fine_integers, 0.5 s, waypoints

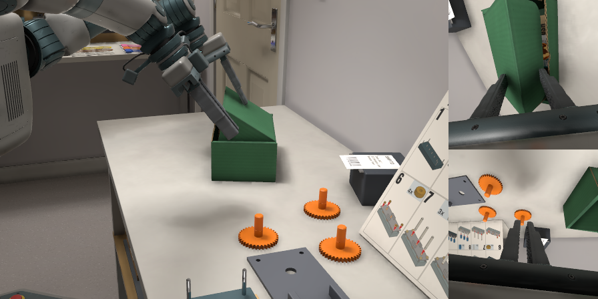R 645 -7 173, 60 14 -79, -23 97 0, 12. L 573 264 137, 47 11 -88, -85 -21 -48, 63. Base. Camera 888 -934 501, -25 90 -36, 96 27 1
64487,-738,17322,-2863,24666,1022,1231,57261,26405,13700,-21384,16747,-4303,6342,0,0,0

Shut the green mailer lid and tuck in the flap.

64480,-735,17353,-2863,24663,1021,1231,55159,25863,11450,-22881,17940,-2516,8042,4,-18,1
